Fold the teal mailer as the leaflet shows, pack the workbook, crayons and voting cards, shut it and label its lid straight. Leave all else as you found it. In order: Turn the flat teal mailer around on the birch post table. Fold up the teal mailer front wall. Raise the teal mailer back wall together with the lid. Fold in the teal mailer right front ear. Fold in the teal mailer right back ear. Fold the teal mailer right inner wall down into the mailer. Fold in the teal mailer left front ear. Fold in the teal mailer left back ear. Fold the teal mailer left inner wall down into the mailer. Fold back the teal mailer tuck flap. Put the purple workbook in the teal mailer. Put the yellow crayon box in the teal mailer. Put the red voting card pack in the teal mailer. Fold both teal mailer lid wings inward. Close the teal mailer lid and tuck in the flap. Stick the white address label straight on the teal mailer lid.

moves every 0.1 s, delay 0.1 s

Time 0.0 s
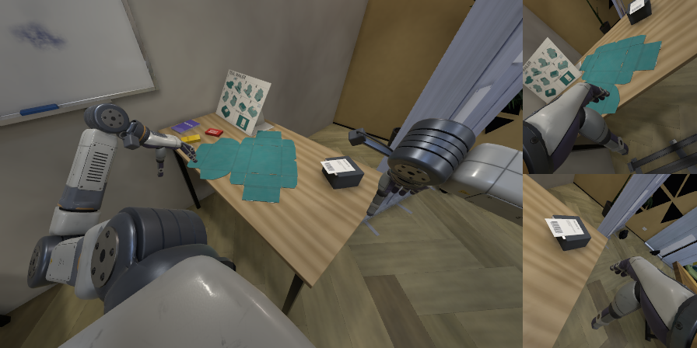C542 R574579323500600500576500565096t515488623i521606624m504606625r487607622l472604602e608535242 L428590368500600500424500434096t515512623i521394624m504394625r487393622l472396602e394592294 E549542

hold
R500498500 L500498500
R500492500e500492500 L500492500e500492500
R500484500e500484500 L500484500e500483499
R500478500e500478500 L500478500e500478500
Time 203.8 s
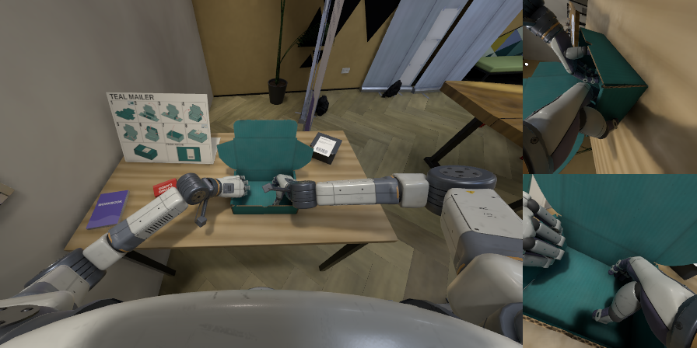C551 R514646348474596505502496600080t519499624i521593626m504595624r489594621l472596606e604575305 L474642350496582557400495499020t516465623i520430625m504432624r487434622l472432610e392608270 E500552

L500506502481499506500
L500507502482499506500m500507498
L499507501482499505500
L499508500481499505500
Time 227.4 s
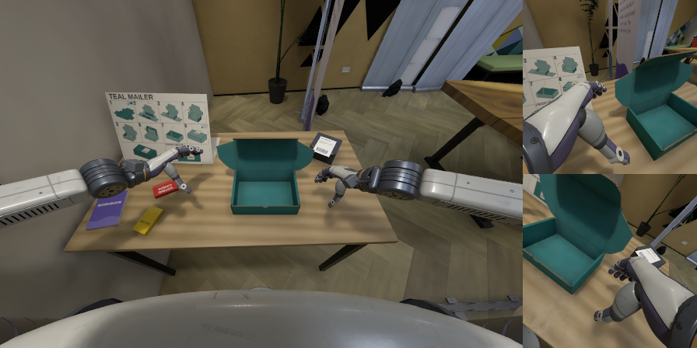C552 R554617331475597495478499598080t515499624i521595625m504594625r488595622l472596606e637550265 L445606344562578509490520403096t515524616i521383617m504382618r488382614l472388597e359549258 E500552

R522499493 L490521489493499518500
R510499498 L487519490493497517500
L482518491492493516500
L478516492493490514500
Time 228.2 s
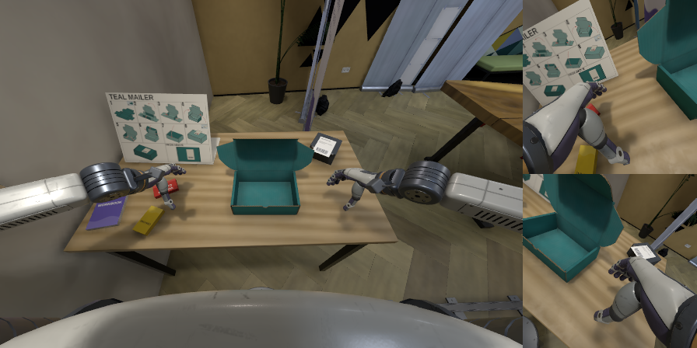C552 R562616328474596494474499597080t515499624i521595625m504594625r488595622l472596606e639549253 L427620336526597500510498400096t515524616i521383617m504382618r488382614l472388597e359549257 E500552

L469501498498481503500
L469501498498482503500
L470501498498482503500
L470501498498481503500
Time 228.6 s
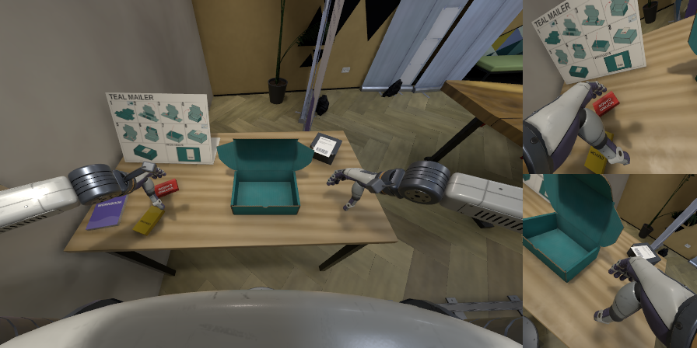C552 R562616328474596494474499597080t515499624i521595625m504594625r488595622l472596606e639549253 L412621336520598504540495409096t515524616i521383617m504382618r488382614l472388597e358548251 E500552

L470501498497481502500
L470501498497481502500
L469501499498481503500
L470501499498482503500
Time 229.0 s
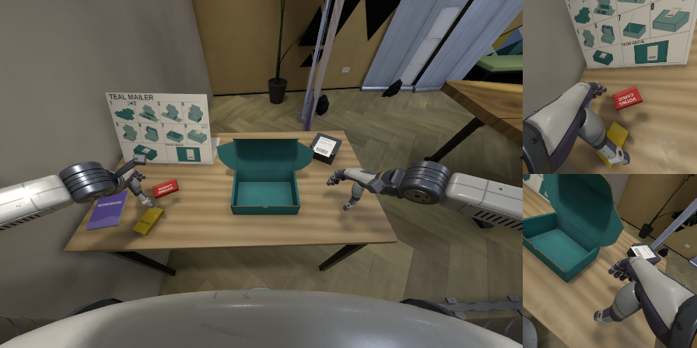C552 R562616328474596494474499597080t515499624i521595625m504594625r488595622l472596606e639549253 L400621335516599505562494422096t515524616i521383617m504382618r488382614l472388597e358548250 E500552

L470501499498482503500
L470501498498481503500
L470502498498481503500
L471503499497481502500
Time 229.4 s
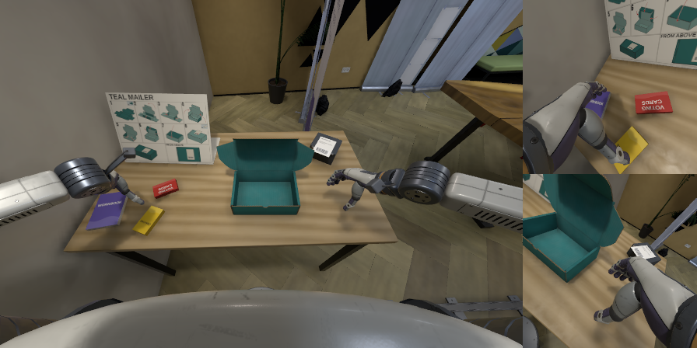C552 R562616328474596494474499597080t515499624i521595625m504594625r488595622l472596606e639549253 L385622334510599506583495445096t515524616i521383617m504382618r488382614l472388597e358548250 E500552

L471505499497482502500
L471506499498482503500
L472508499498481503500
L473509499498481503500
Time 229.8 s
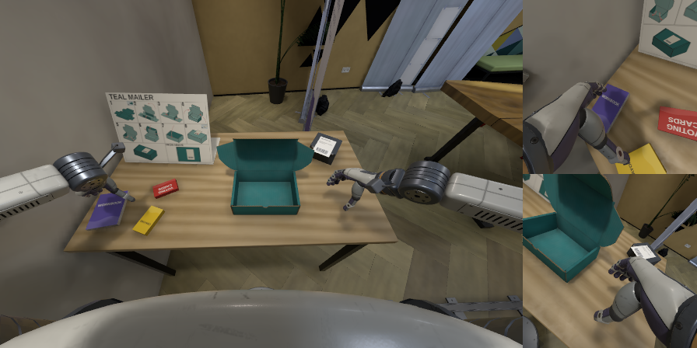C552 R562616328474596494474500597080t515499624i521595625m504594625r488595622l472596606e639549253 L374624334506600505594496467096t515524616i521383617m504382618r488382614l472388597e358549252 E500552

Re500501500 L473511499497481503500e502499514
L473513499497482503500e502499516
L473514500498481503500e503500517
R500500500 L473515499498481503500e504503518
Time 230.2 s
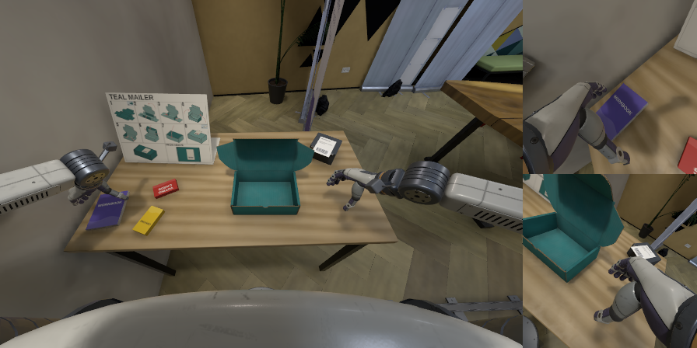C552 R562616328475596494474500597080t515499624i521595625m504594625r488595622l472596606e639549252 L362629333501600502600499494096t515524616i521383617m504382618r488382614l472388597e359549258 E500552

L476513499498483502500e504502516
L482510499499488502500
L489507499499492501500
hold
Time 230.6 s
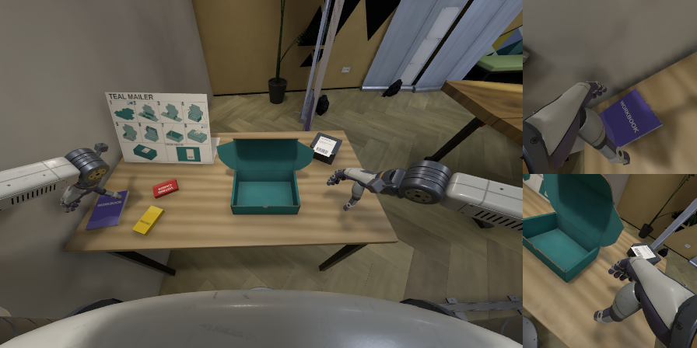C552 R562616328475596494474500597080t515499624i521595625m504594625r488595622l472596606e639549252 L353634333498600500598502518096t515524616i521383617m504382618r488382614l472388597e361550265 E500552

hold
hold
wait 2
L499499498
R501500499 L499499497
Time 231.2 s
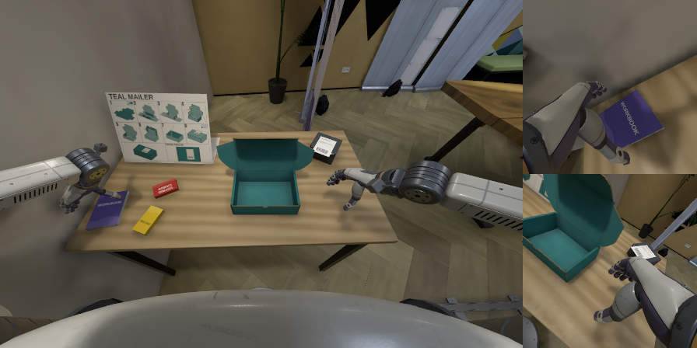C552 R562616328474596494474500597080t515499624i521595625m504594625r488595622l472596606e639549252 L353634333498600500598502518096t515524616i521383617m504382618r488382614l472388597e361550265 E500552

L499499498
hold
hold
hold
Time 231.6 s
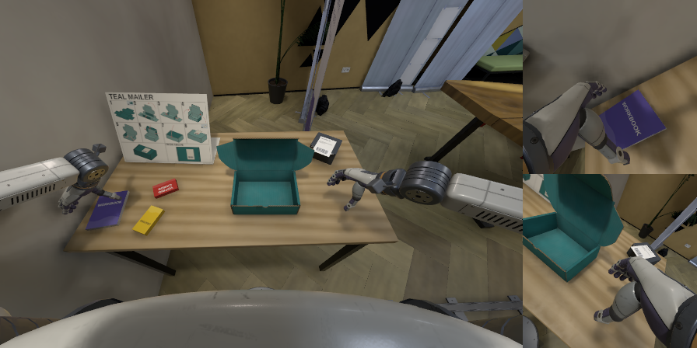C552 R562616328474596494474499597080t515499624i521595625m504594625r488595622l472596606e639549252 L352634332498600500598502518096t515524616i521383617m504382618r488382614l472388597e361550264 E500552

L499505501
L499511502500500501500
L498516502
L498519503
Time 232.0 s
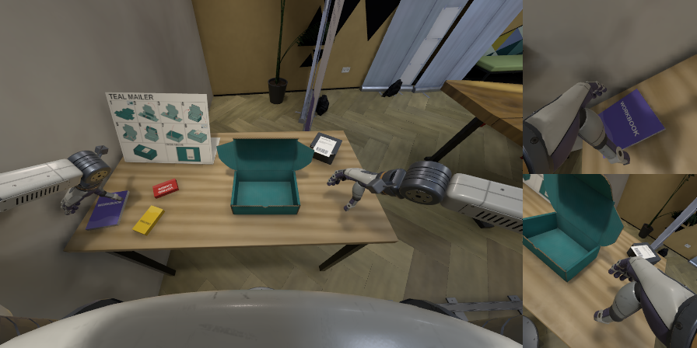C552 R562616328474596494474500597080t515499624i521595625m504594625r488595622l472596606e639549252 L352638333497600500598503518096t515524616i521383617m504382618r488382614l472388597e361551266 E500552

L498522502500499500500
L499521501
L500517500
L500511500
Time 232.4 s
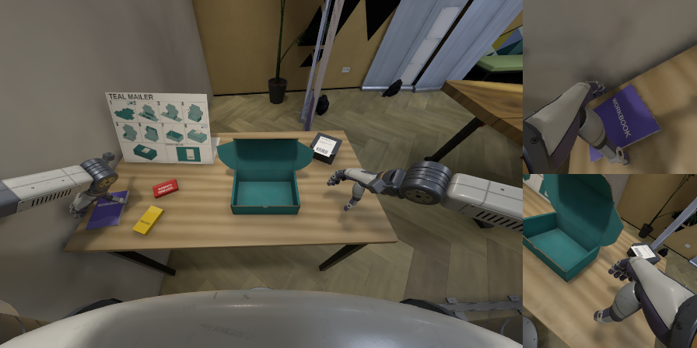C552 R562616328475596494474500597080t515499624i521595625m504594625r488595622l472596606e639549252 L351646333497600499598503519096t515524616i521383617m504382618r488382614l472388597e363553270 E500552

L500506500
hold
hold
hold
Lt500495503i500505503m500505503r500504503l500511507
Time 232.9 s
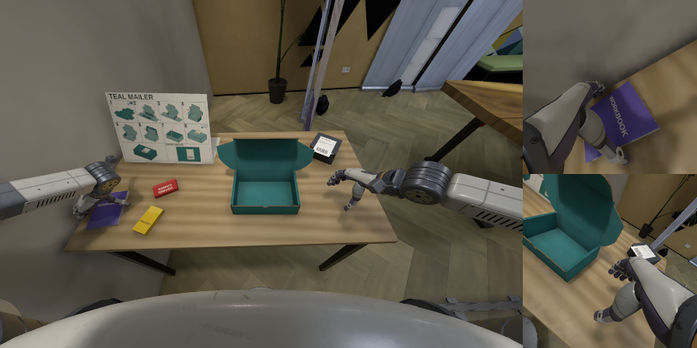C552 R562616328474596494474500597080t515499624i521595625m504594625r488595622l472596606e639549252 L351648333497600500598503519096t515524616i521383617m504382618r488382614l472388597e363554271 E500552

hold
Li500505503m500505503r500505503
Lt500498501i500505503m500504503r500505503l500505503
Lt500498501i500504503m500504503r500505503l499506503
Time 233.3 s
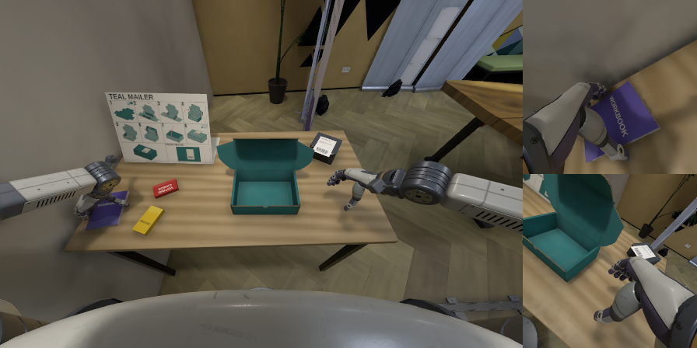C552 R562616328474596494474500597080t515499624i521595625m504594625r488595622l472596606e639549252 L351648333497600500598503519096t515519619i521388620m504387621r488387618l473402605e363554271 E500552

Lt500497502i500505503m500505503r500504503
Lt500495503i500507503m500505502r500505502
Lt500494503i500507503m500506502r500506501l500504501
Lt500498501m500506501r500506501l501505501
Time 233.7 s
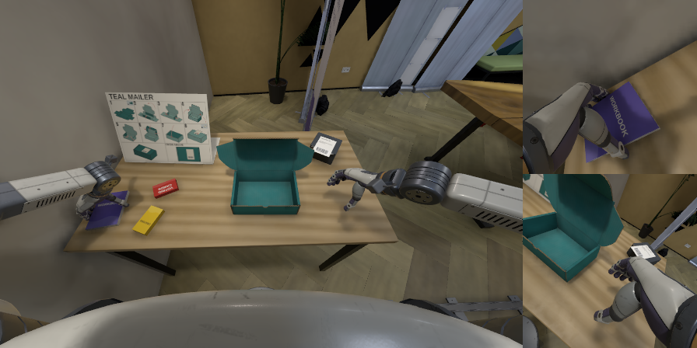C552 R562616328474596494474499597080t515499624i521595625m504594625r488595622l472596606e639549252 L351647333497600500598503519096t515517621i521395624m504392625r488393621l472407608e363554271 E500552

Lt500499500i500499500m500505501r500506500l500507501
Lm500505500r500505500l500506500
Lm500506500r500501500l500505500
Lr500499500l500505500
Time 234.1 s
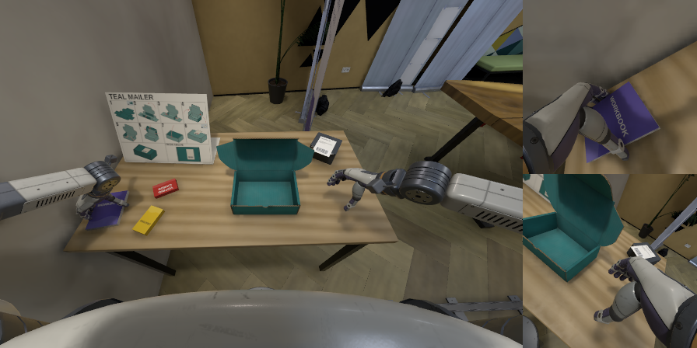C552 R562616328474596494474499597080t515499624i521595625m504594625r488595622l472596606e639549252 L351647333497600500598503519096t515518620i521394624m504396625r488398621l472416609e363554271 E500552

Lm500506501l500505500
Lt500493503m500502501r500501500l500497500
Lt500482506i500505502m500504501r500503501l500481496
Lt500473507i500510503m500508501r500504501
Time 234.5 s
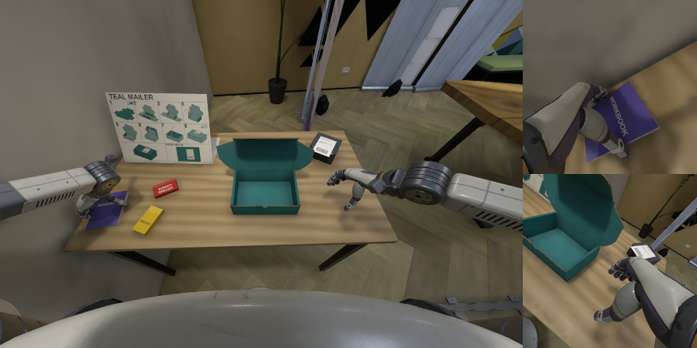C552 R562616328474596494474499597080t515499624i521595625m504594625r488595622l472596606e639549252 L351647333497600500598503519096t515517621i521394624m504397625r488397621l472417609e363554271 E500552

Lt500467506i500514504m500511501r500506501
Lt500469506
hold
hold
L499497500
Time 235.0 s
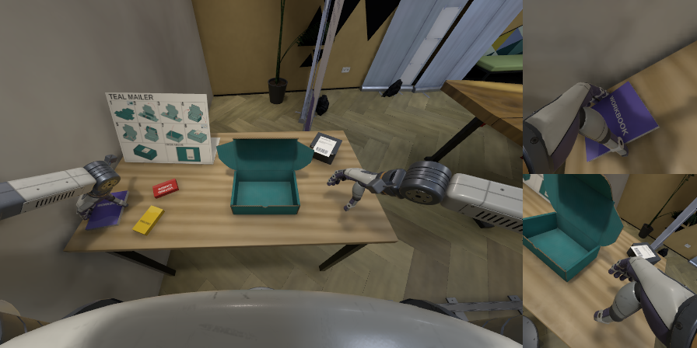C552 R562616328474596494474499597080t515499624i521595625m504594625r488595622l472596606e639549252 L351647333497600500598503519096t515514622i521396625m504397625r487397621l472401605e363554271 E500552

L499491500
L500480500
L500469500
L501457500
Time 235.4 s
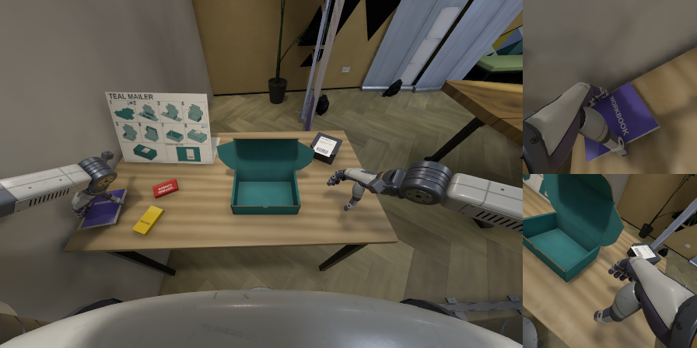C552 R562616328475596494474500597080t515499624i521595625m504594625r488595622l472596606e640549252 L351639333497600500598503519096t515514622i521396625m504397625r487397621l472401605e362552267 E500552

L506453500500502500500e494487485
L521461501499507500500
L537476503499512500500
L548488504500516500500t499471505m501511500r501507501
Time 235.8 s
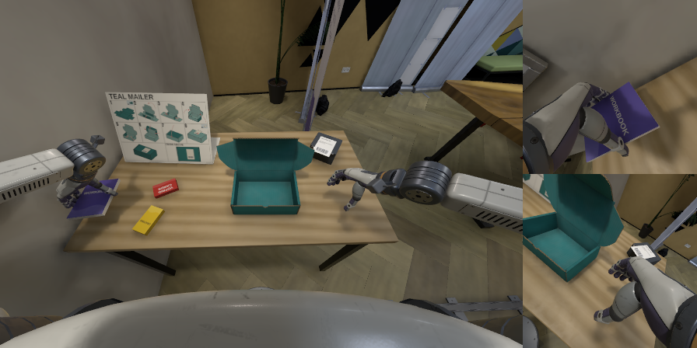C552 R562616328474596494474500597080t515499624i521595625m504594625r488595622l472596606e640549252 L357624334497600499599503512096t515514622i521396625m504397625r487397621l472401605e360548263 E500552

L552496504500517500500
L553500503500517500500
L553501504500518500500e505498519
L553500504500518499500
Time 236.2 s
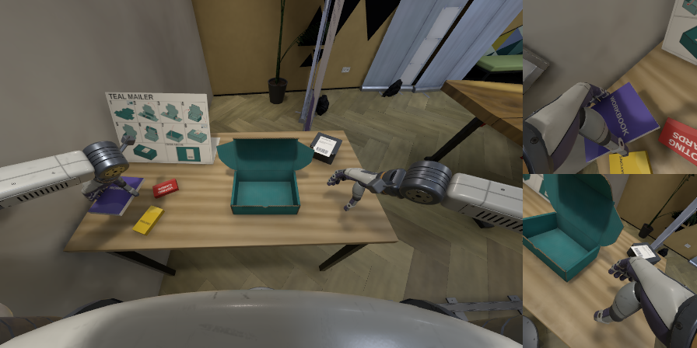C552 R562616328475596494474500597080t515499624i521595625m504594625r488595622l472596606e639549252 L382622335496600501599504483096t515514622i521396625m504398625r488398621l472401605e362548268 E500552

L554499504499517499500
L553500503499517500500
L552499504500518500500
L553499504500518499500e515498530
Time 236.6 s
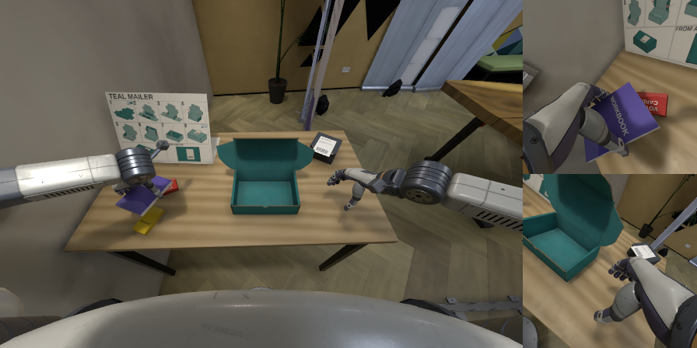C552 R562616328475596494474500597080t515499624i521595625m504594625r488595622l472596606e639549252 L402622336496600501592504461096t515514622i521396625m504398625r488398621l472401605e365548276 E500552

L553500504500517499500
L553499504500517500500
L552500503500517500500
L553500503499518499500t498472505i499512503e526502532
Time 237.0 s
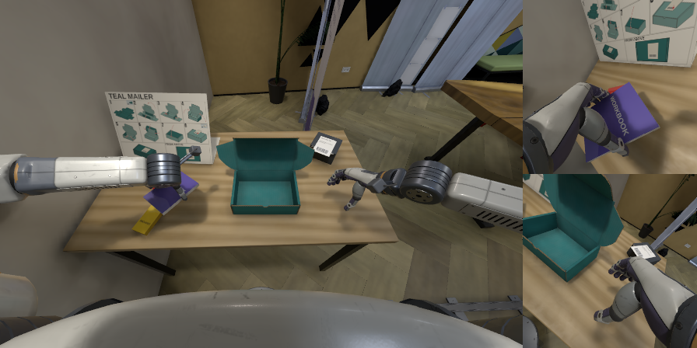C552 R562616328475596494474500597080t515499624i521595625m504594625r488595622l472596606e639549252 L425622338497600502579504439096t515514622i521396625m504398625r488398621l472401605e373548290 E500552

Re500497502 L553499504499518499500e528500533
L552499504500517500500e531501531
L553500505500517500500e532500530
L553501505500518499500e534501527
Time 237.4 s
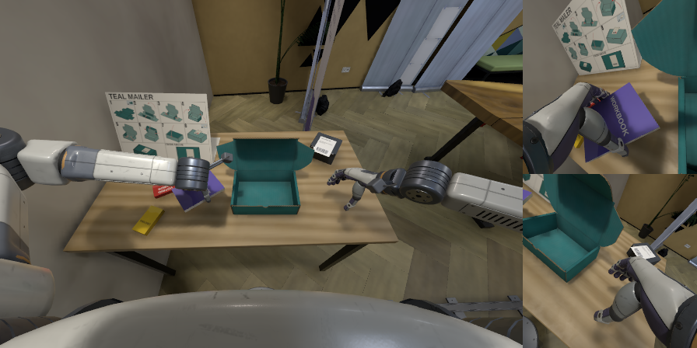C552 R562616328475596494474499597080t515499624i521595625m504594625r488595622l472596606e639548252 L451622340497600502558503418096t515514622i521397625m504398625r488398621l472401605e389549307 E500552

L552501506500518499500e534501524
L552501506500517500500e533504522
L552500506500517500500e534503520
R500500500 L552501505500517499500e536500518
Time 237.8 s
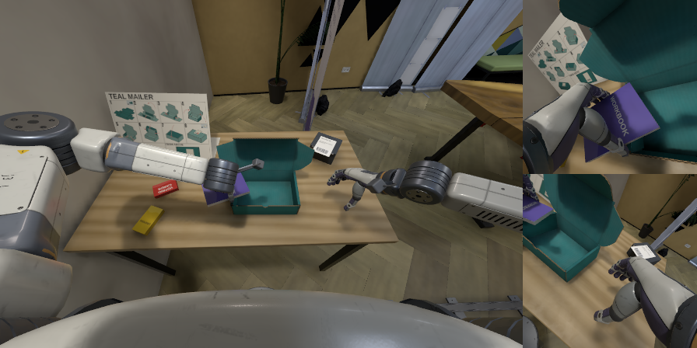C552 R562616328475596494474500597080t515499624i521595625m504594625r488595622l472596606e639548252 L474623342498600502535503406096t515514622i521397625m504398625r488398621l472401605e404550317 E500552

L553501506500518499500e536499516
L553501506500518500500e535500514
L551500506500517499500e533501511
L541501504500514499500e527503507
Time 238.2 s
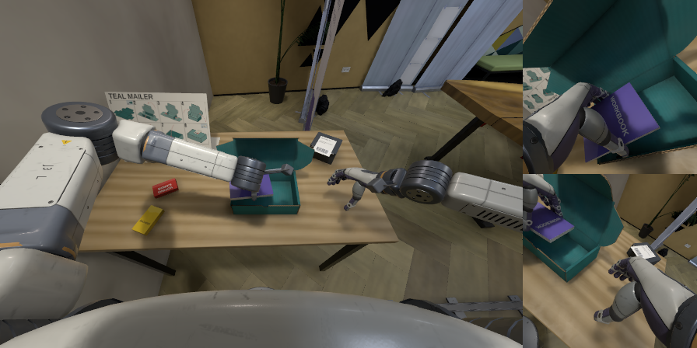C552 R562615328475596494474500597080t515499624i521595625m504594625r488595622l472596606e639548252 L494623344499600502512502401096t515514622i521397625m504398625r488398621l472401605e416550322 E500552

Re500499501 L529500503500510499500e519501505
L515500502t498473505m500510501r500507502
L504500500501501500500
hold
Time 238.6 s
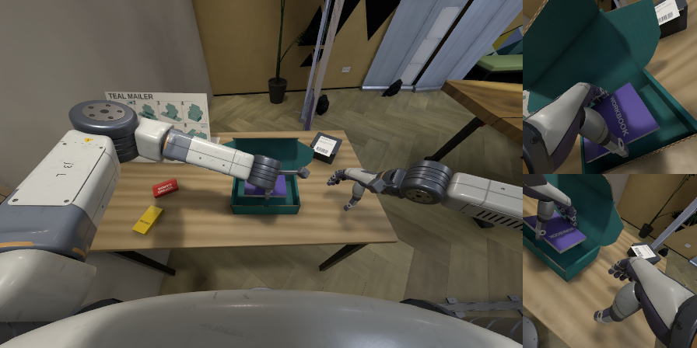C552 R562615328474596494474500597080t515499624i521595625m504594625r488595622l472596606e639548252 L504623345499600502500502400096t515515622i521397625m504398625r488398622l472401605e425550324 E500552

hold
L500509500500501500500r501505501
L500519500
L500528500
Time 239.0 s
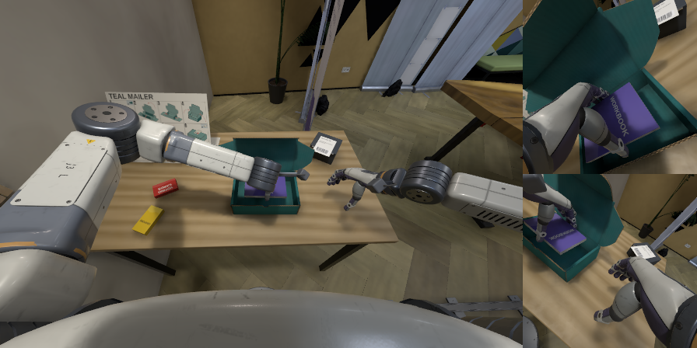C552 R562615328474596494474499597080t515499624i521595625m504594625r488595622l472596606e639548252 L505626345499600503499503400096t515515622i521397625m504398626r488398622l472401605e425551324 E500552

L499534500e504518499
L500536499
L500534499
L500525500
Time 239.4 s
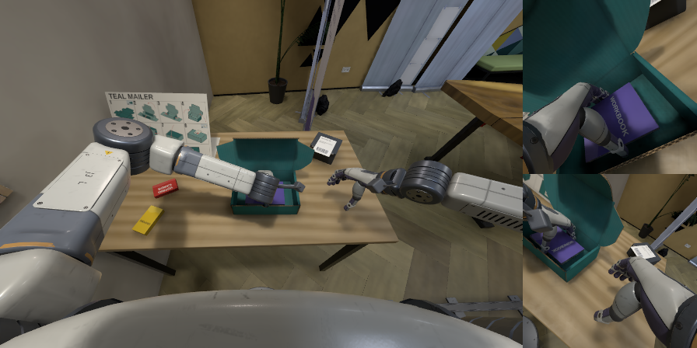C552 R562616328475596494474500597080t515499624i521595625m504594625r488595622l472596606e639548252 L504641345499600503499503400096t514515622i521397625m504398626r488398622l472401605e427559323 E500552

L500515500
L500507500
L500504500
L499504500499500500500
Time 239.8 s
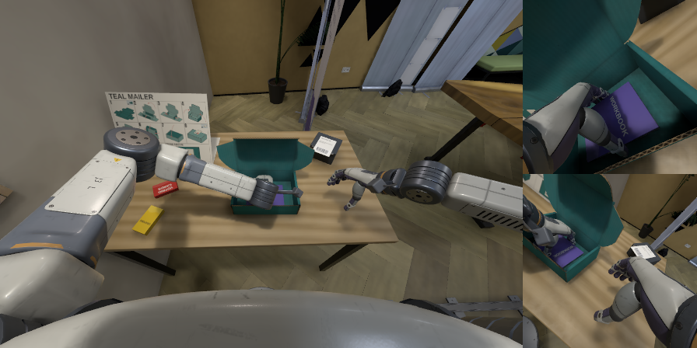C552 R562616328474596494474499597080t515499624i521595625m504594625r488595622l472596606e639548252 L505646346500600504499504400096t514515622i521397625m504398626r488398622l472401605e428565323 E500552

hold
hold
L500500501500500500500
hold
hold
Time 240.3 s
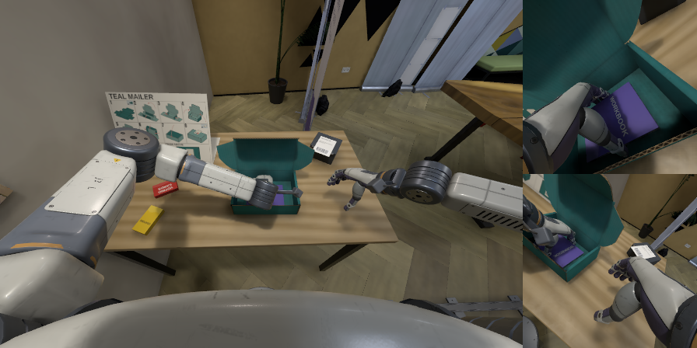C552 R562616328474596494474500597080t515499624i521595625m504594625r488595622l472596606e639548252 L505646346500600504499504400096t514515622i521397625m504399626r488398622l472401605e428565323 E500552

hold
Lt499474505r500505501
L500500500500500500500
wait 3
Lt500479505i500509502m501508500r500504501
Lt500492502i500503501m500503500r500502500
Lt500501500i500499500m500499500r500499500l500499500
Lt500504498i500497499m500497500r500497500l500498499
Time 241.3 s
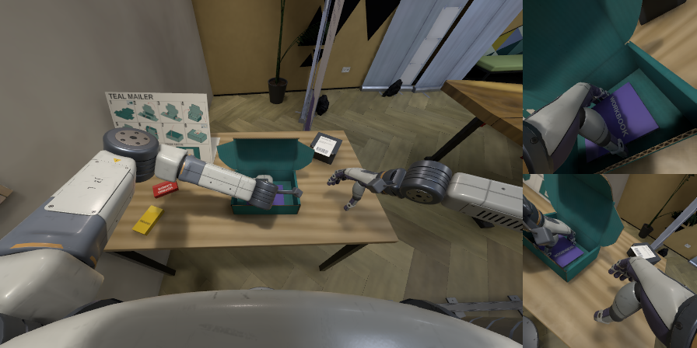C552 R562616328474596494474499597080t515499624i521595625m504594625r488595622l472596606e639548252 L505646346500600504499504400096t515516621i521397625m504399626r487398622l472401605e428565323 E500552

Lt500504497i500495497m500495499r500495499l500496498
Lt500505497i500492496m500491497r500492497l499490494
Lt500499500i500493496m500493497r500493497
Lt502497501i500494497l500494496
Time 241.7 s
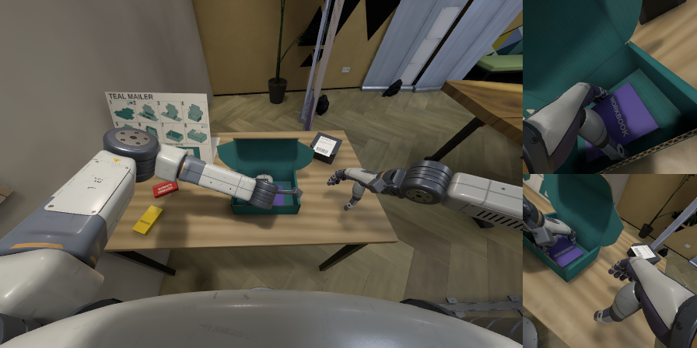C552 R562616328474596494474499597080t515499624i521595625m504594625r488595622l472596606e639548252 L505646346500600504499504400096t515521619i521394624m504393624r487393621l472396603e428565323 E500552

hold
hold
hold
L500497500t499500501i501496498m500498500
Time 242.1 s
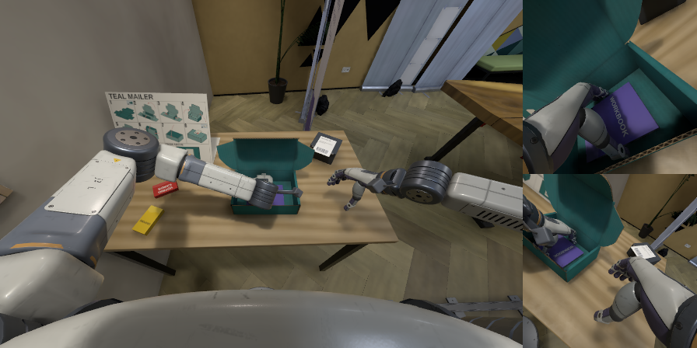C552 R562616328474596494474499597080t515499624i521595625m504594625r488595622l472596606e639548252 L505646346500600504499504400096t517518620i520393623m504390623r487389619l472391599e428565323 E500552

L499492499499500501500
L499480499t499499500
L500468500
L500459500m500501500e494474503
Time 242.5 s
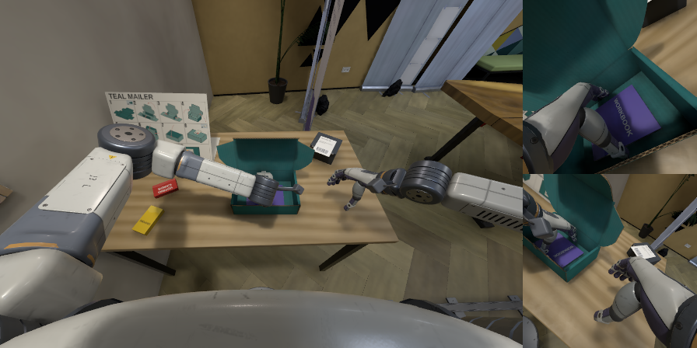C552 R562616328474596494474500597080t515499624i521595625m504594625r488595622l472596606e639548252 L504638345499600503499503400096t515517620i521393623m504388623r487389619l472391599e426561323 E500552

L500458500e495470503
L500471499e495482501
Le497495500
L500500500499500500500
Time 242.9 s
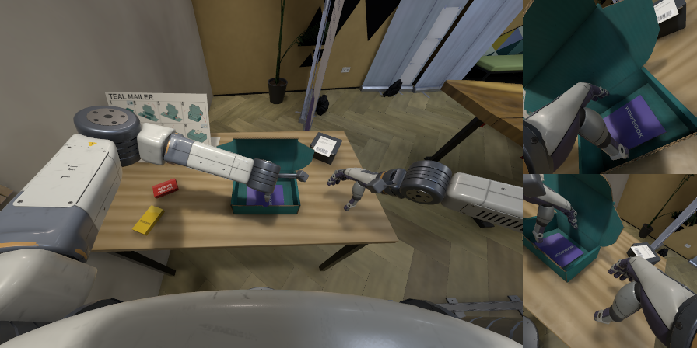C552 R562616328474596494474499597080t515499624i521595625m504594625r488595622l472596606e639548252 L504626345499600503499503400096t515517620i521393623m504389623r487389619l472391599e425553324 E500552

hold
hold
L495489499500498500500t500498502i500505502m500505503r500504502l500507505
L486479498500496500500t500490504i500513502m500512502r500512503l500513508
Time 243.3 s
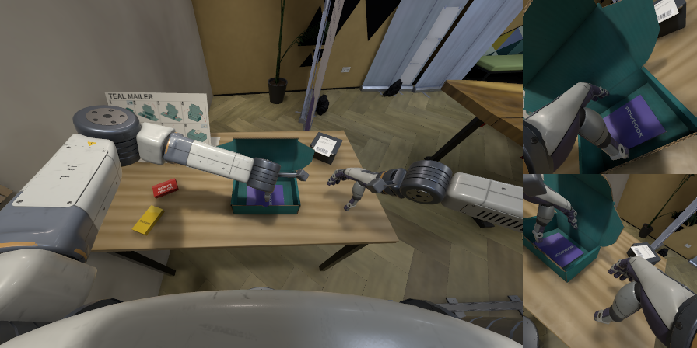C552 R562615328474596494474500597080t515499624i521595625m504594625r488595622l472596606e639548252 L504624345499600502500502400096t515517621i521394624m504390623r487389619l472392600e424552324 E500552

L469482496500491500500t500489504i500513501m500512502e476488494
L454491494500486500500t500489503i500504500m500512501r500511501e467493490
L446495493500483500500t500494501i500502500m500506501r500505500e464495487
L446497492500483500500m500505500r500504500l500502501e464496485
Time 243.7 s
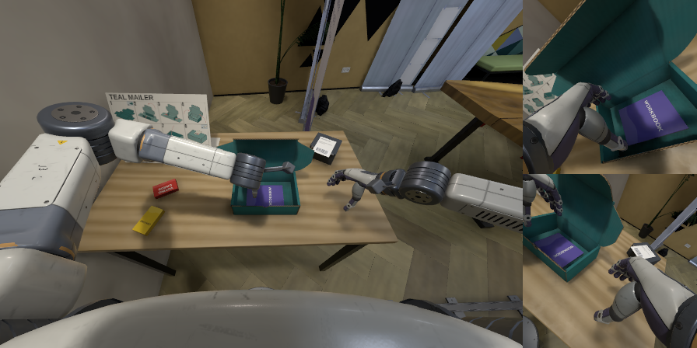C552 R562616328474596494474500597080t515499624i521595625m504594625r488595622l472596606e639548252 L489620343499600502515503401086t515505625i521404626m504404626r487402622l472403606e415549321 E500552

L446497492500483500500t500496500i500503500r500503500
L446496492500483501500r500503500
L446498491500483501500e463498477
L447500490500483501500t500490501i500505500m500503500e466498476
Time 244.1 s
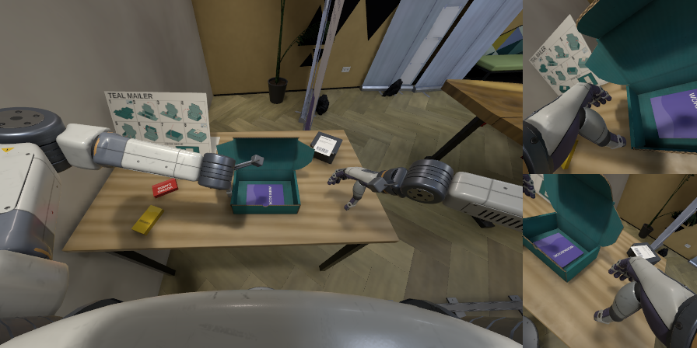C552 R562615328474596494474499597080t515499624i521595625m504594625r488595622l472596606e639548252 L463617340499600503543503410078t516500625i521408626m504407625r487406622l472405607e394547311 E500552

L447502488499483500500t500498500i500501500m500501500e467500472
L448504486499483500500t500490500i500505500m500503499e466502469
L448504485500483500500t499504499i500497500m500499500e468500467
L448504485500483501500
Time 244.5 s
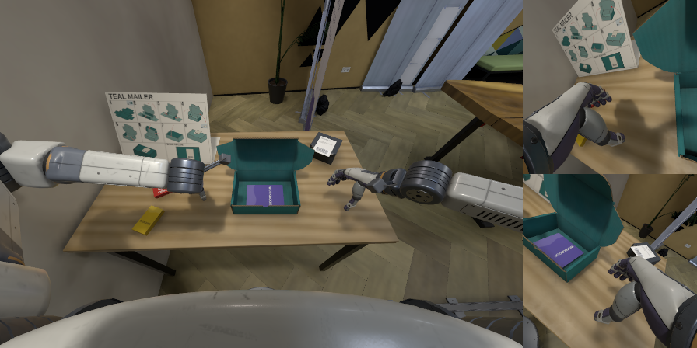C552 R562616328474596494474500597080t515499624i521595625m504594625r488595622l472596606e639548252 L440619334499600502564502423068t515493625i521411626m504409625r487406622l472405607e379548298 E500552

L448505485500483501500
L449506485500483500500
L448510485500483500500
L449514486500483501500e481501463
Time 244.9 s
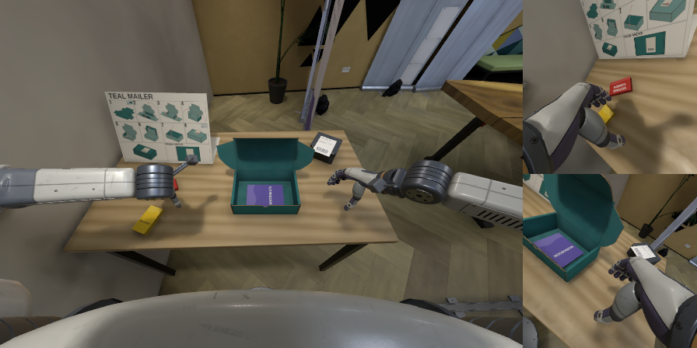C552 R562615328474596494474499597080t515499624i521595625m504594625r488595622l472596606e639548252 L421621328498600502580502440076t515499624i521408626m504408625r487406622l472405607e370549285 E500552

L452521487500483501500e487502470
L456524488500483500500e491505474
L465523490500486500500e494506481
L476517493500490501500e496502490
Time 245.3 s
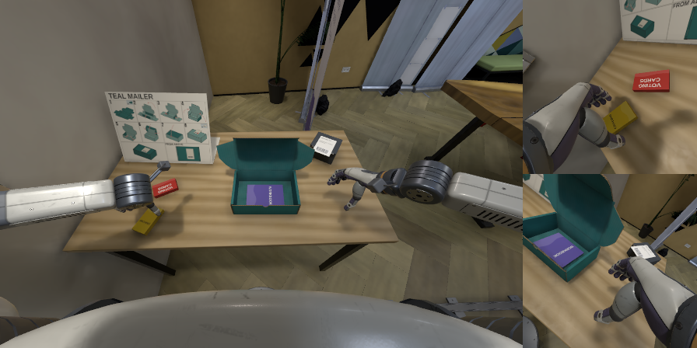C552 R562615328474596494474499597080t515499624i521595625m504594625r488595622l472596606e639548252 L401630323498600501592503461077t515499624i521407626m504408625r487406622l472405607e363550270 E500552

L488509496500495501500
L496503499
hold
hold
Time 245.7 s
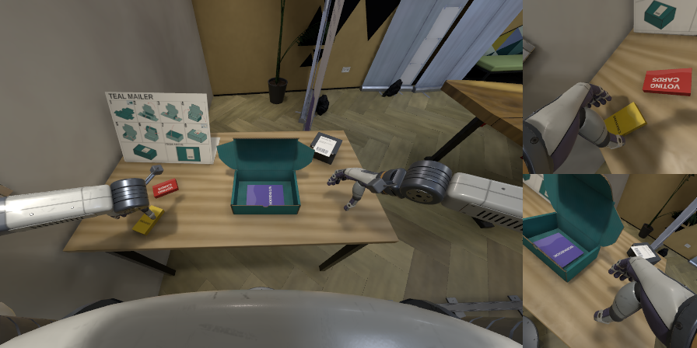C552 R562616328474596494474500597080t515499624i521595625m504594625r488595622l472596606e639548252 L396633321497600501594503467077t515499624i521407626m504408625r487406622l472405607e362551267 E500552

hold
hold
L500505500
L499510500
L498516500500499499500
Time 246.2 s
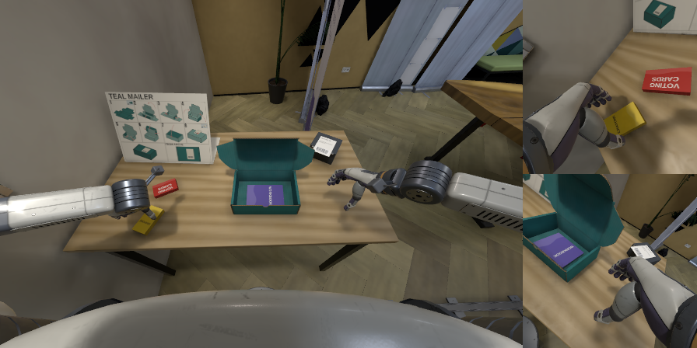C552 R562615328474596494474499597080t515499624i521595625m504594625r488595622l472596606e639548252 L396635321497600501594503467077t515499624i521407626m504408625r487406622l472405607e362551268 E500552

L498519500
L499521499
L499520500
L500516500
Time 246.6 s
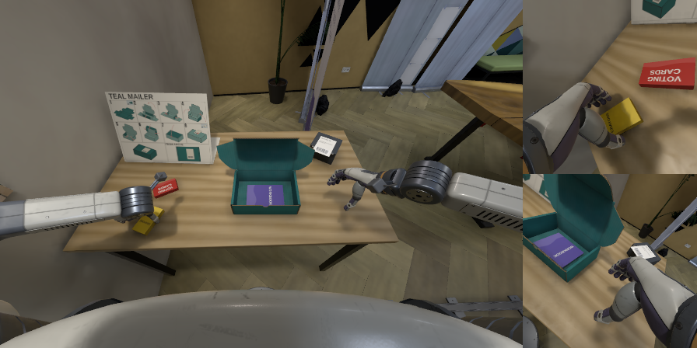C552 R562615328475596494474500597080t515499624i521595625m504594625r488595622l472596606e639548252 L395643321497600501595503468077t515499624i521407626m504408625r487406622l472405607e363553270 E500552

L500512500
hold
Lt501500500
hold
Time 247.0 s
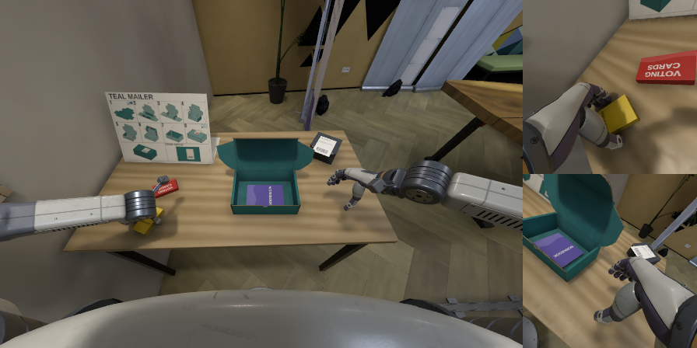C552 R562616328474596494474499597080t515499624i521595625m504594625r488595622l472596606e639548252 L395646322498600501595502468077t514499624i521407626m504408625r487406622l472405607e364555272 E500552

hold
Lt500495500i500504500m500505500r500505500l501504502
hold
Lt500494500m500505500r500505500l500504501
Lt500494500i500504500m500505500r500505500l500507501
